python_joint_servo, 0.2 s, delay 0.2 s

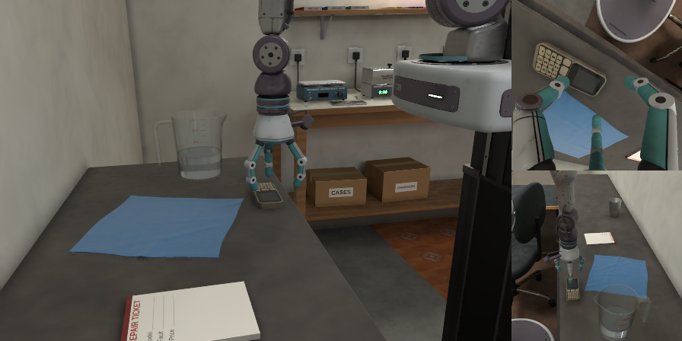R joints 17 56 121 3 -107, 354 -89 56, 0 0 -100, 1 100 0, 77, tips 0 -46 123, 39 22 123, -39 22 123. Torso joints 767. Camera 504 660 318, -15 -94 -31, -99 16 -2
arm.servo_j([0.297, 0.974, 2.118, 0.044, -1.860])
arm.gripper.move(0.077)
arm.move_thumb(0.000, -0.046, 0.123)
arm.move_index(0.039, 0.022, 0.123)
arm.move_middle(-0.039, 0.022, 0.123)
torso.move(0.767)

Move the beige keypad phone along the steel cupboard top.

arm.servo_j([0.392, 1.002, 2.046, 0.087, -1.954])
arm.gripper.move(0.066)
arm.move_thumb(0.000, -0.040, 0.123)
arm.move_index(0.032, 0.018, 0.123)
arm.move_middle(-0.032, 0.018, 0.123)
